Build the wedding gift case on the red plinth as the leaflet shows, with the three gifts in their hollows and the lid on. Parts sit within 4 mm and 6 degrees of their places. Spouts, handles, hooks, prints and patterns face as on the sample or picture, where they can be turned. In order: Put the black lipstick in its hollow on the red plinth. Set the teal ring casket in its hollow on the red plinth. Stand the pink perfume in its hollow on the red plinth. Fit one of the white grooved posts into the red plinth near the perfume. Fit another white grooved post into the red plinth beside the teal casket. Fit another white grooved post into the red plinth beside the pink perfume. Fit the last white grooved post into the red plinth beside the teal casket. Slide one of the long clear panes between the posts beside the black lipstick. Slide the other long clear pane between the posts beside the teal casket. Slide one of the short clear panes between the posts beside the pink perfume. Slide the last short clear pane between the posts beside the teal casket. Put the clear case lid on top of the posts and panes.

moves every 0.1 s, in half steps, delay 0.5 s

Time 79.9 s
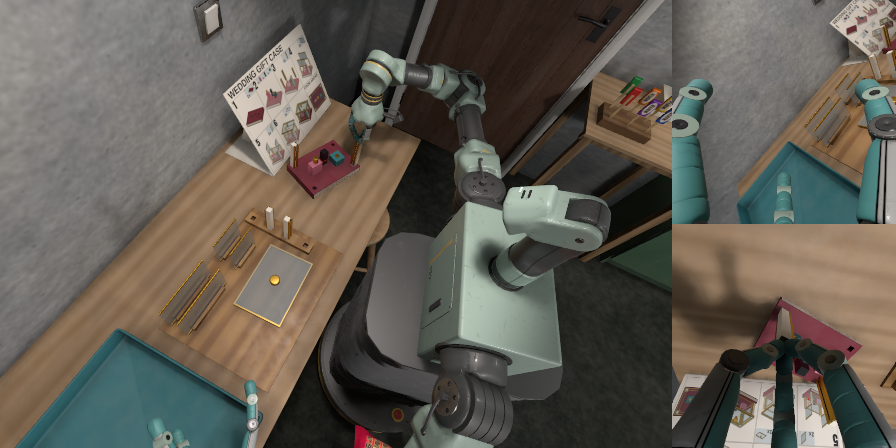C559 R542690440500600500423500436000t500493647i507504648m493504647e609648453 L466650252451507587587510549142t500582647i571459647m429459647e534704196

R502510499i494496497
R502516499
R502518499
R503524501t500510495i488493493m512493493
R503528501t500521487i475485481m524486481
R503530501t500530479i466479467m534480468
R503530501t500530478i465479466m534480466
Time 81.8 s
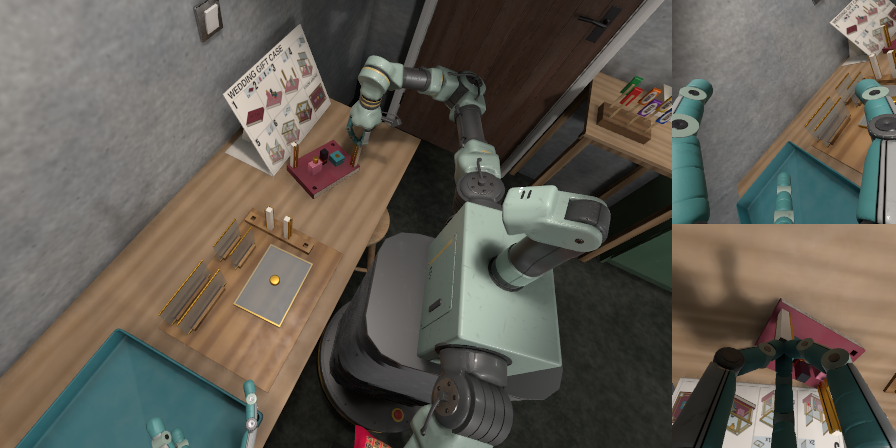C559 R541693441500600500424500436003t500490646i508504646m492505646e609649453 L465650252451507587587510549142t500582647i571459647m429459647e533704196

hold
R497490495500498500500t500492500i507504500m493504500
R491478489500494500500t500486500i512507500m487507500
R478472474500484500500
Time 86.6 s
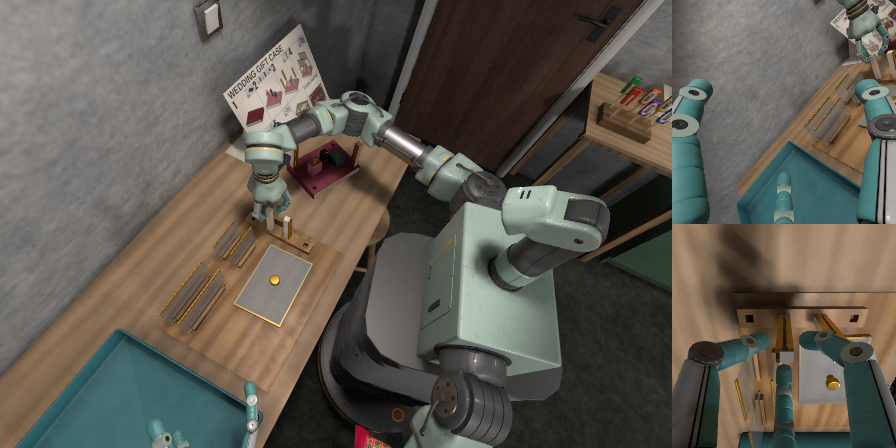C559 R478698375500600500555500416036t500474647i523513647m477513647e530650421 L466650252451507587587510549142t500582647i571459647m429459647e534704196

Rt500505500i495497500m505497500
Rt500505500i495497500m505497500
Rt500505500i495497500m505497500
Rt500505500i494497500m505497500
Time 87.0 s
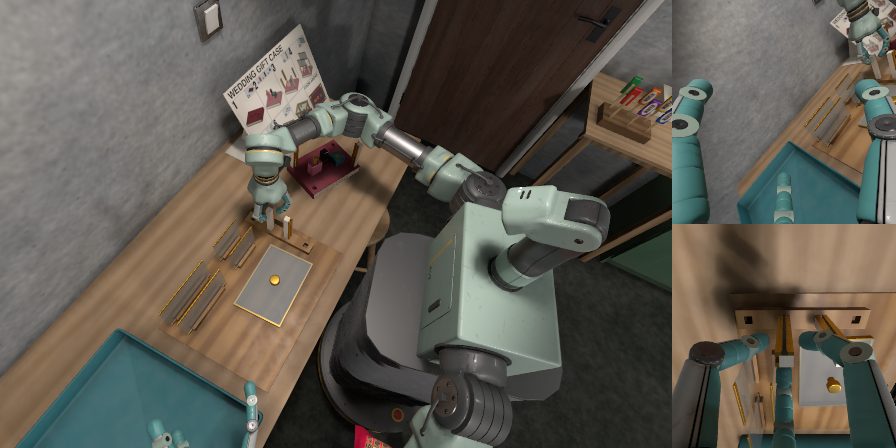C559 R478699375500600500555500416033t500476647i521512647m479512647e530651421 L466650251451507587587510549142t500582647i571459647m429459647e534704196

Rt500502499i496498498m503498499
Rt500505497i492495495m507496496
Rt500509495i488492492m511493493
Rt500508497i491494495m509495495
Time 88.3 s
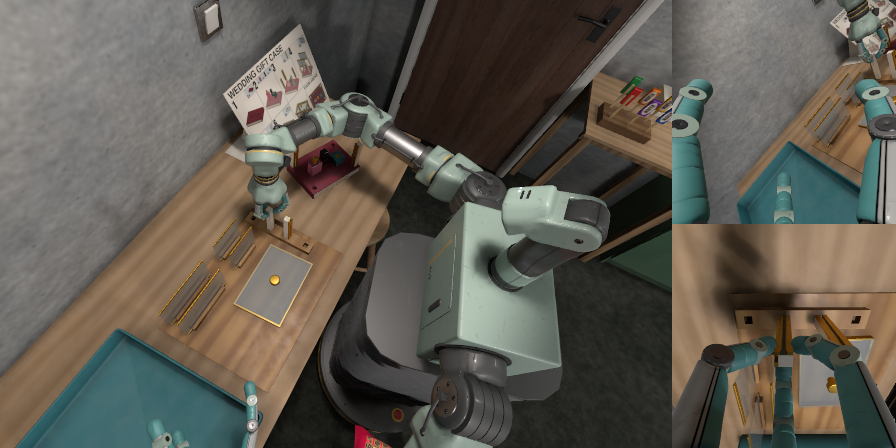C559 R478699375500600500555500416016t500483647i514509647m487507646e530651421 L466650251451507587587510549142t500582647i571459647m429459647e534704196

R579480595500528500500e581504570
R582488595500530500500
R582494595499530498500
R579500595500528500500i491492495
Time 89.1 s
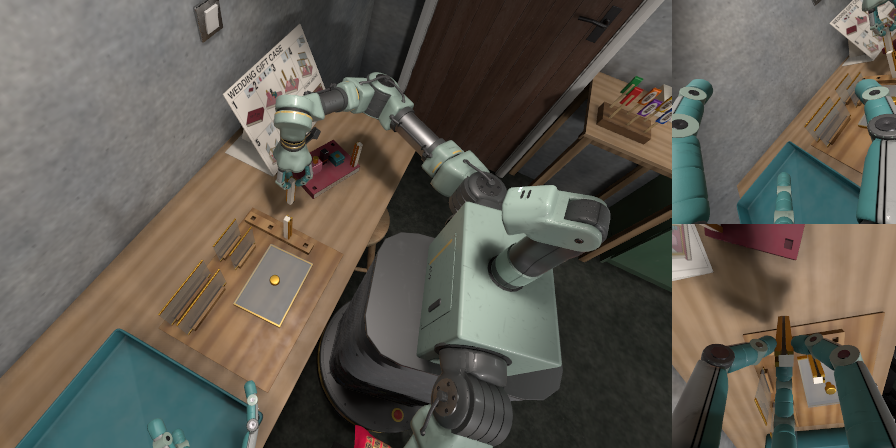C559 R494687394500600500537500407017t500483647i515508647m487508646e548645437 L466650252451507587587510549142t500582647i571459647m429459647e534704196

R505524504500502500500
hold
hold
hold
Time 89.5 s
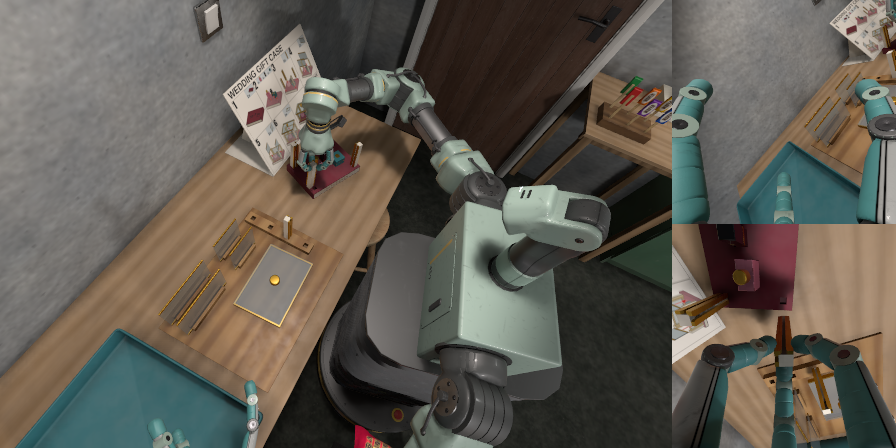C559 R507690411499600500521500402017t500483647i515508647m487508646e566648447 L466650252451507587587510549142t500582647i571459647m429459647e534704196

Rt500508497m505496497
hold
hold
hold
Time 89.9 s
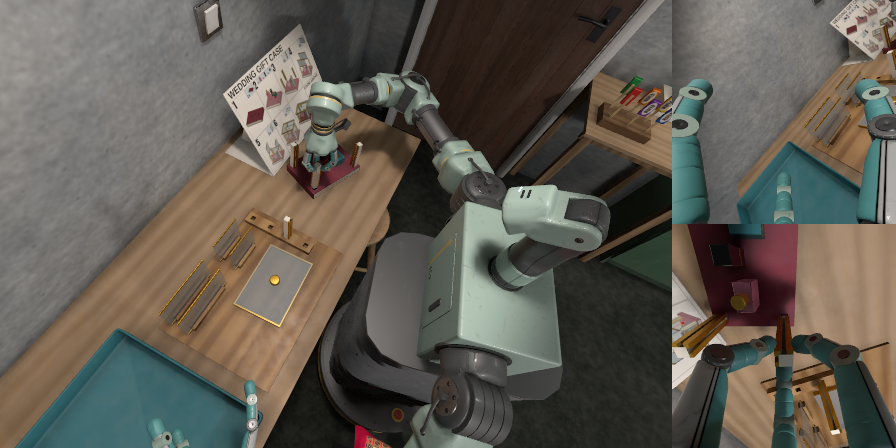C559 R509695413500600500518500402017t500483647i515508647m487508646e569650448 L466650252451507587587510549142t500582647i571459647m429459647e534704196

R501496497
hold
hold
R503498501
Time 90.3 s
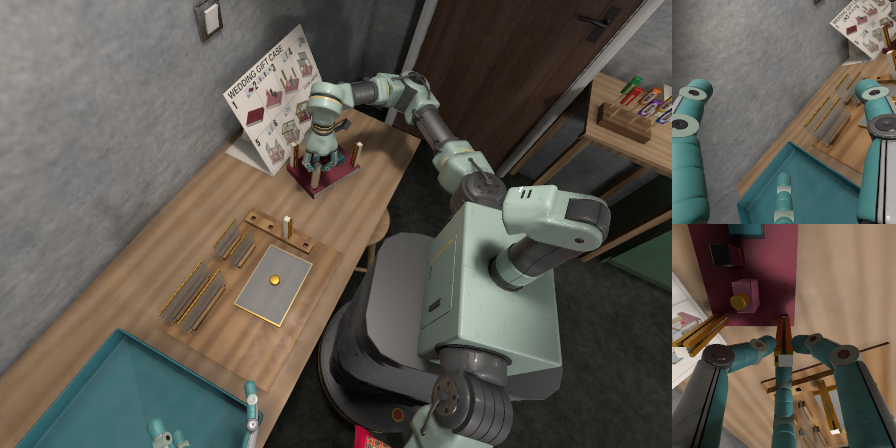C559 R510694413500600500518500402017t500483647i515508647m487507646e569650448 L466650252451507587587510549142t500582647i571459647m429459647e534704196

hold
R504500502
R506502503
R508504505
R506504503
R503506501t500508496i491491495m505497498
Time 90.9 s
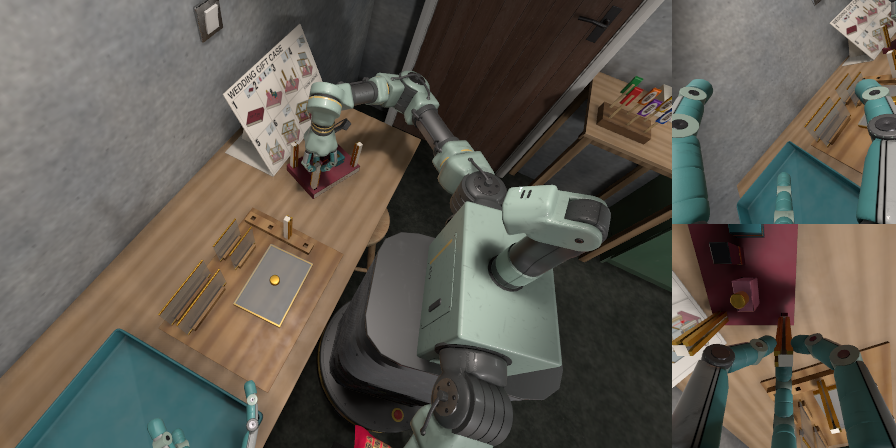C559 R509694413500600500518500402017t500483647i515508647m487507646e569650448 L466650252451507587587510549142t500582647i571459647m429459647e534704196

R502506499
R502506499
R501504497502500499500
R499504498502502496500t500510495i490491493m506497497
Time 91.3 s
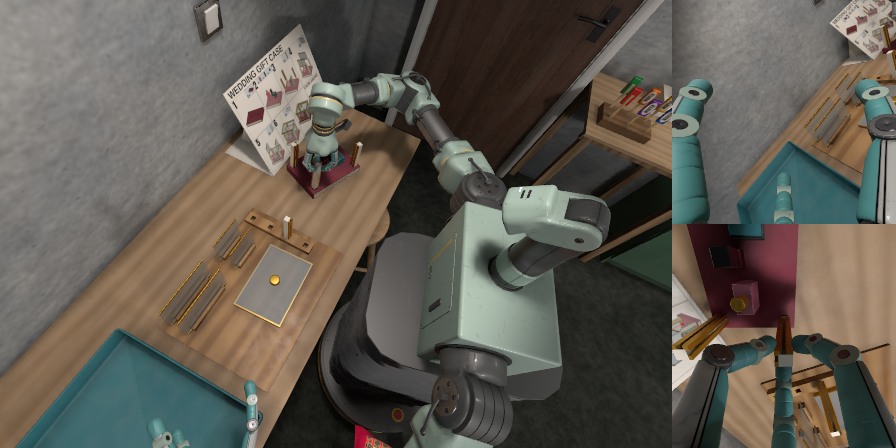C559 R510695414500600500518500402017t500483647i515508647m487507646e570650448 L466650252451507587587510549142t500582647i571459647m429459647e534704196

R498504497504502495500i489490493m507496497
R498504497504502495500t501511495i488489492m508495496
hold
R499502498503502498500
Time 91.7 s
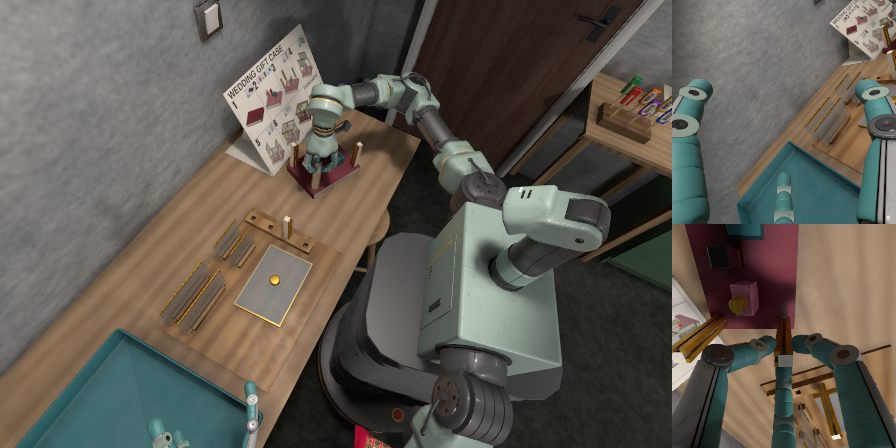C559 R510696414500600500518500402017t500483646i515508647m487507646e570651448 L466650252451507587587510549142t500582647i571459647m429459647e534704196

R502502499i488490493
hold
hold
Rt500505498i494495497m503498499
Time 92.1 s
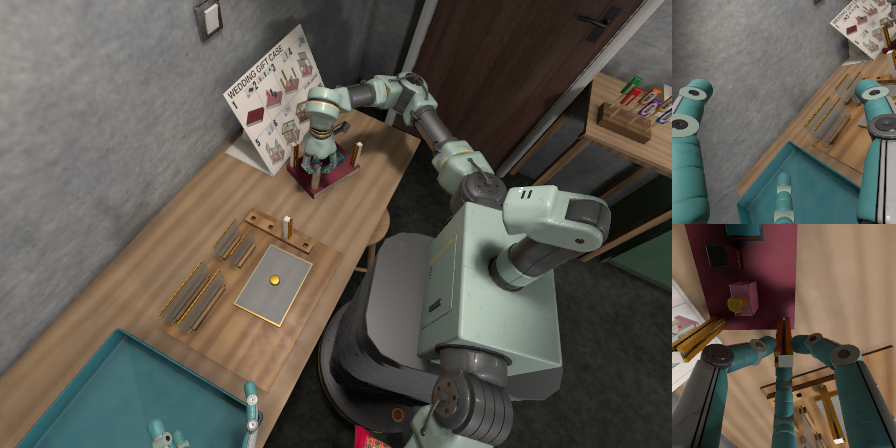C559 R509697413502600503517502401016t500483646i515508647m488507646e568651447 L466650252451507587587510549142t500582647i571459647m429459647e534704196

Rt500499500i499500500m501500500
Rt500499500i501501500m499501500
Rt500498500i502501500m497501500
Rt500497500i503501500m496502500
Rt500495499i505503499m494503500
Rt500496500
Rt500498500i502502500m496503501
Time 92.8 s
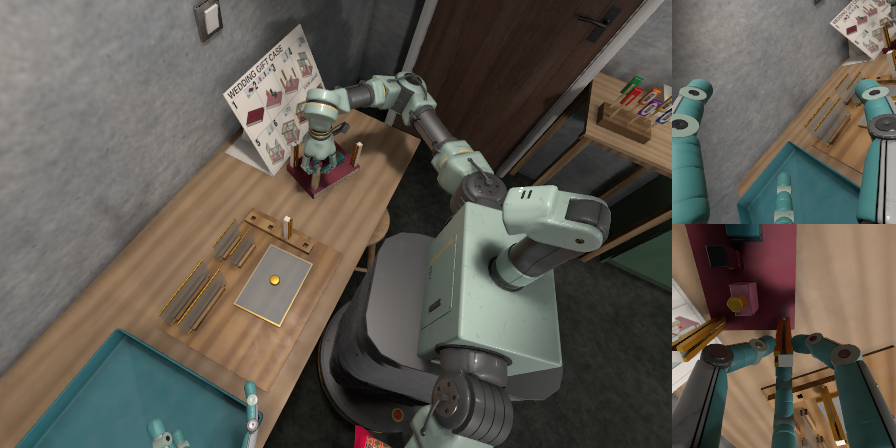C559 R509697413503600504516503401017t500482646i515508647m487507646e567650447 L466650252451507587587510549142t500582647i571459647m429459647e534704196

hold
hold
R503488501
R503472501498500501500
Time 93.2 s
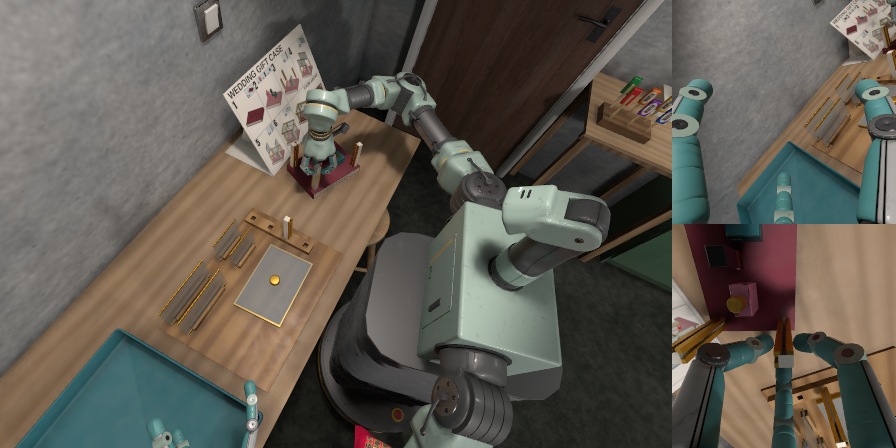C559 R509697413503600504516503401024t500478646i518510647m484509646e567651447 L466650252451507587587510549142t500582647i571459647m429459647e534704196

R503460501497500502500t500504500i495498500m505497500
R504460502494500506500
R504468502494500506500t500504500i495497500
Rt500504501i495497500m505497500
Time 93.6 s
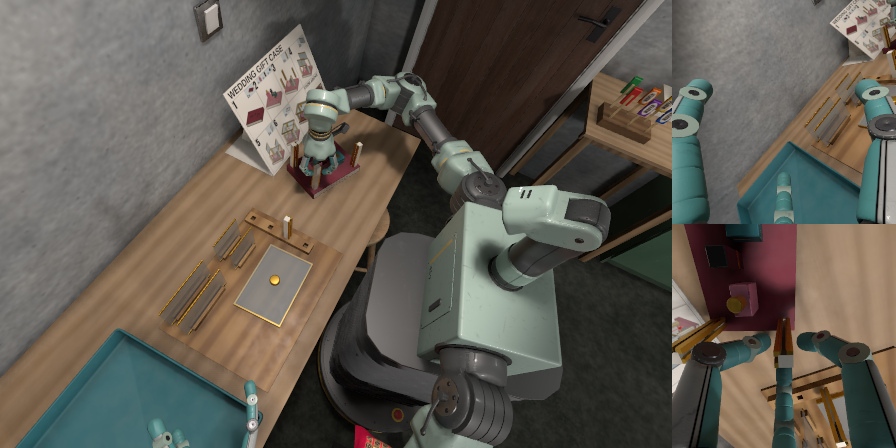C559 R509697413503600504516503401031t500476646i521512647m480512647e567651447 L466650252451507587587510549142t500582647i571459647m429459647e534704196

Rt500504500i495497500m505497500
Rt500505500i495497500m505497500
Rt500506500i495497500m505497500
Rt500505500i495497500m505497500
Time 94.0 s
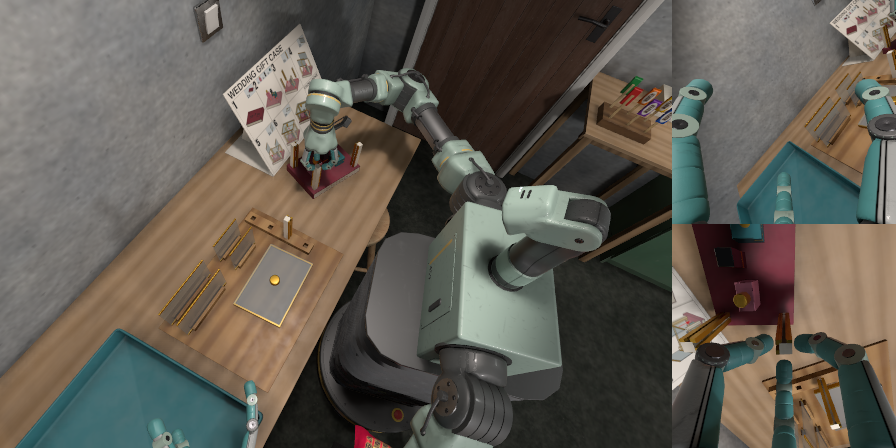C559 R510691413501600501516501401023t500480646i517510647m484510647e567648447 L466650252451507587587510549142t500582647i571459647m429459647e534704196

Rt500505500i495497500m505497500
Rt500505500i495497500m505497500
R503500501498500501500t500505500i495497499m504497499
R503508501t500505500i496498499
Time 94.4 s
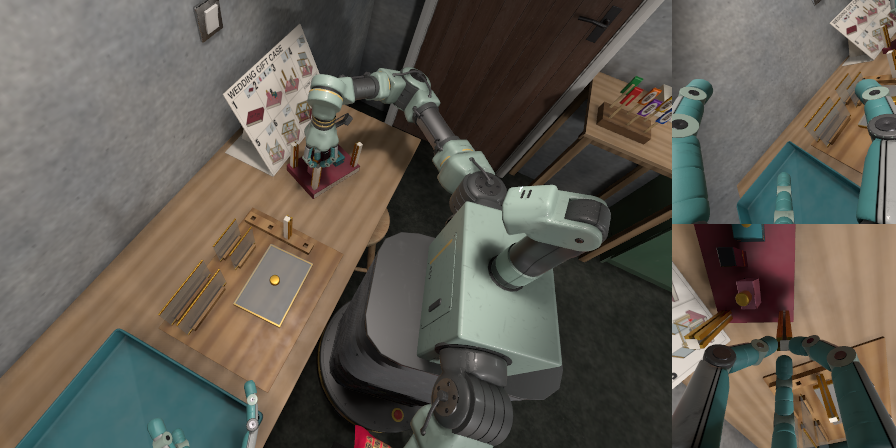C559 R510690413500600500516500401012t500485647i512507647m489507647e569648448 L466650252451507587587510549142t500582647i571459647m429459647e534704196

R503514501t500505498i492496496m508496496
R502518499
R502520499t500505497
R502526499
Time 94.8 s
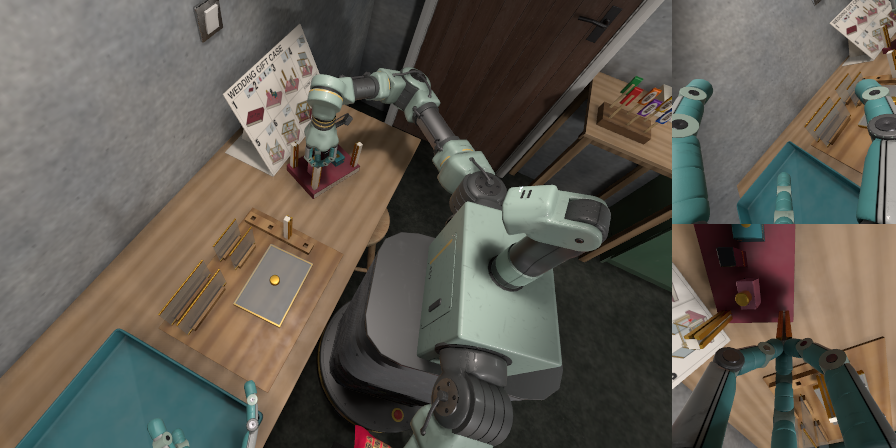C559 R510690413500600500516500401001t500491647i507504648m493504648e568648448 L466650252451507587587510549142t500582647i571459647m429459647e534704196

R500530500
R501534502t500509495i487493493m513493493
R501532502t500520488i475486481m525486481
R503538501t500528480i465481467m535481467
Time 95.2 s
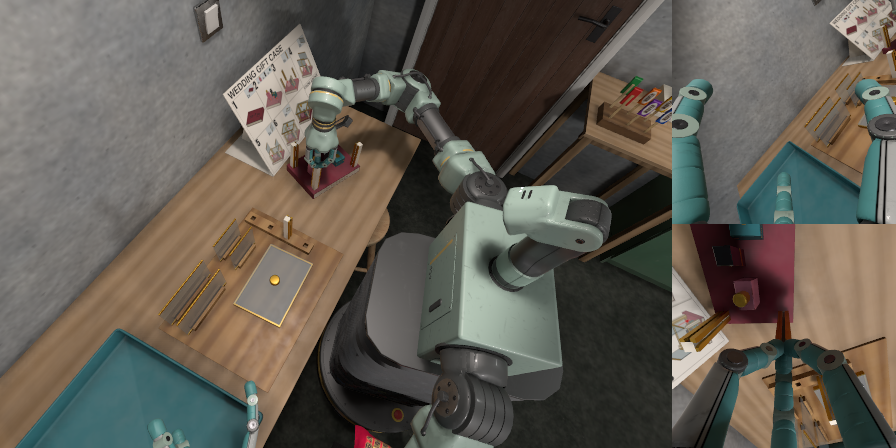C559 R510692413500600499516500401000t500492647i506503648m494503648e569649448 L466650252451507587587510549142t500582647i571459647m429459647e534704196

R502532503t500526482i468483471m532482471
R502516503t500514491i482490486m518490486
R504502502t500499499i499500498m501500498
R504490502t500494501i506504501m494504501
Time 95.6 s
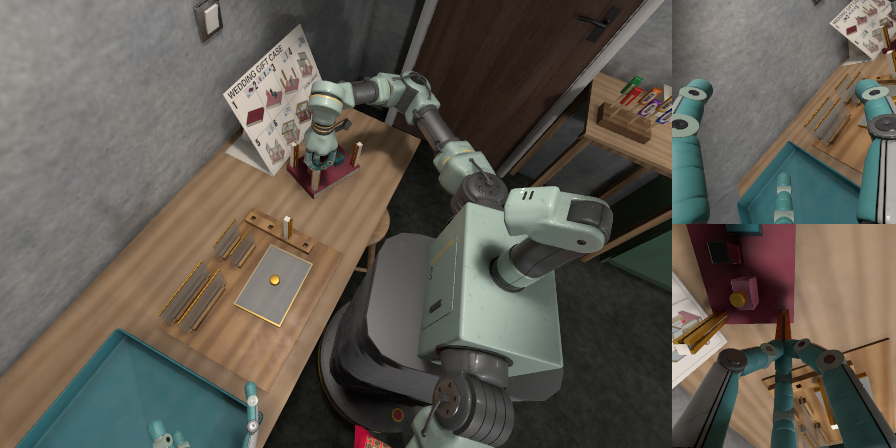C559 R509694413499600500516500401000t500492647i506502647m495502647e569650448 L466650251451507587587510549142t500582647i571459647m429459647e534704196

R504482502
hold
Rm498501500
R503496498
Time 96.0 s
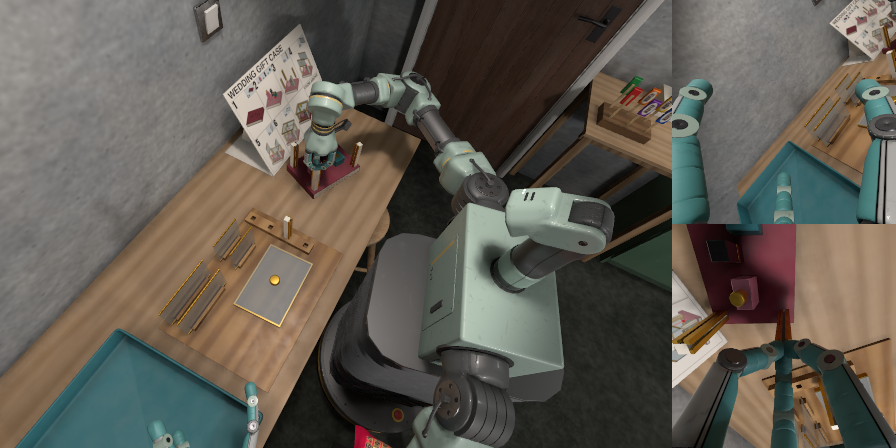C559 R509694413499600500516500401000t500493646i505502646m495502646e569650448 L466650251451507587587510549142t500582647i571459647m429459647e534704196

hold
hold
R499484494t500492500i506504500m493504500
R495472484t500486500i512507500m488507500
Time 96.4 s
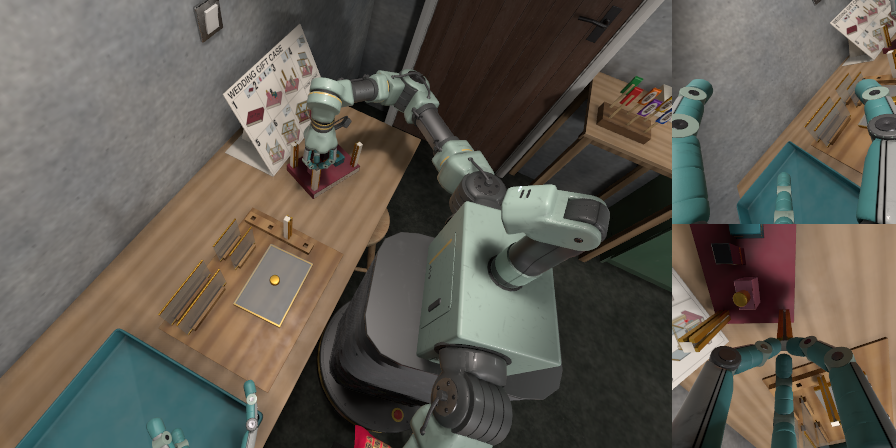C559 R509692413500600500516500401008t500488647i511506647m490506647e569649448 L466650252451507587587510549142t500582647i571459647m429459647e534704196

R487464462500502500500
R477466437500504500500
R468470414500506500500
R464478403500508500500
R460486398500508500500
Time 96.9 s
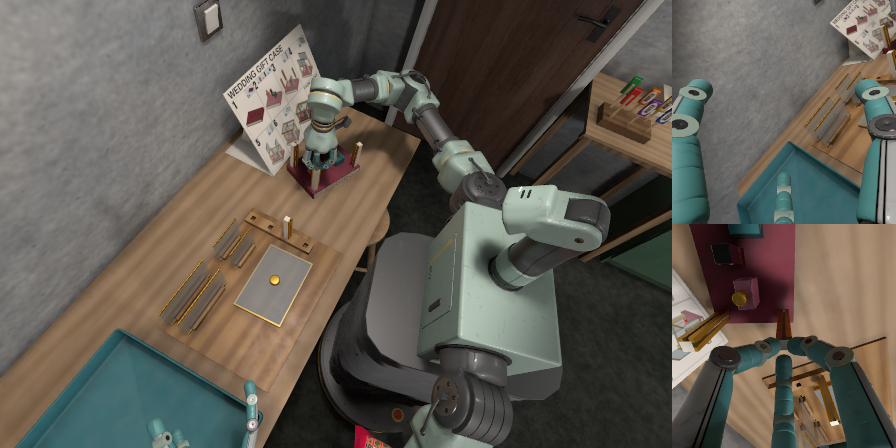C559 R509691413500600500516500401011t500486647i512506647m489506646e568649448 L466650252451507587587510549142t500582647i571459647m429459647e534704196

R460492398500508500500
R460498398500506500500
R461506400500506500500
R468516410500506500500
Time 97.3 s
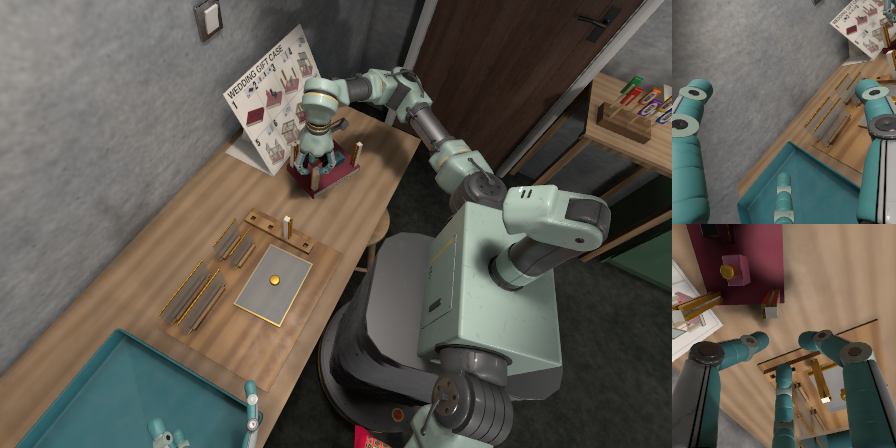C559 R505685403500600500514500401036t500474647i522513647m478513647e559646444 L466650252451507587587510549142t500582647i571459647m429459647e534704196

R474524425
R484528454e466516467
R494526478e485512486
R500518496498502501500
